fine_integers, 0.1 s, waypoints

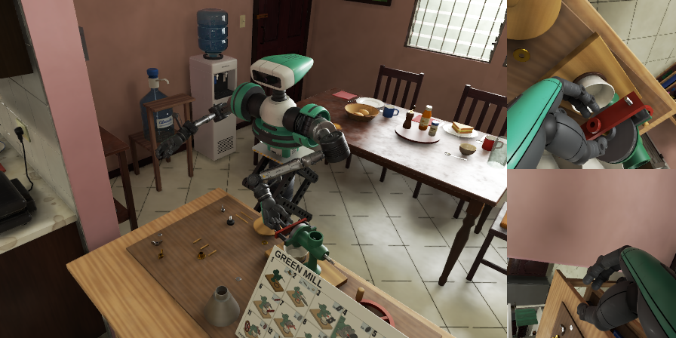R 525 -289 182, 74 67 -5, 56 -66 -50, 26, tips 15 26 125, 23 67 125, 6 68 125, -10 40 66, -22 39 59. L 460 429 141, 15 99 -2, 3 2 100, 36, tips 15 -22 124, 24 -73 126, 6 -73 125, -10 -40 66, -21 -39 59. Base. Camera 1334 1029 1026, -63 -57 -52, -69 72 4
52474,-28873,18233,-18240,-1921,-14103,2631,1468,2621,12454,2342,6724,12520,598,6780,12511,-1021,3995,6613,-2159,3850,5918,45992,42914,14123,1931,21806,21380,3613,1506,-2155,12429,2416,-7271,12568,625,-7264,12547,-990,-4041,6597,-2099,-3921,5912,0,0,0

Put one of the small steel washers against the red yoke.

52469,-28890,18230,-18225,-1940,-14083,2631,1466,2631,12454,2340,6729,12519,595,6808,12505,-1026,3986,6613,-2132,3855,5923,45573,40364,14247,1917,21712,21319,3700,1520,-2170,12431,2415,-7314,12521,622,-7310,12525,-1001,-4058,6551,-2065,-3925,5913,7,6,1
